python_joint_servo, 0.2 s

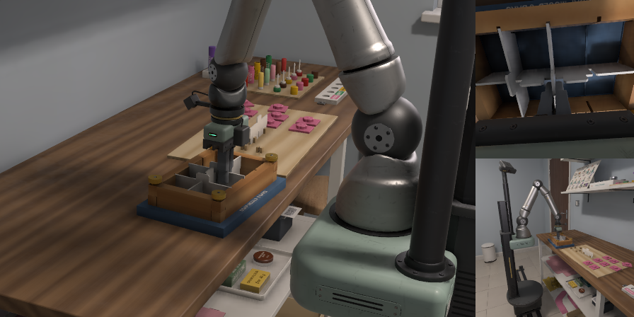R joints 1 22 -20 134 17 26 -30, 379 -117 61, 0 0 -100, -8 -100 0, 2. Torso joints 503. Base. Camera -169 1185 639, 35 -87 -36, -92 -38 4
arm.servo_j([0.018, 0.388, -0.347, 2.338, 0.291, 0.452, -0.521])
arm.gripper.move(0.002)
torso.move(0.503)
base.move(0.000, 0.000, 0.000)

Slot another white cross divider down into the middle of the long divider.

arm.servo_j([0.029, 0.403, -0.334, 2.340, 0.303, 0.434, -0.532])
arm.gripper.move(0.000)
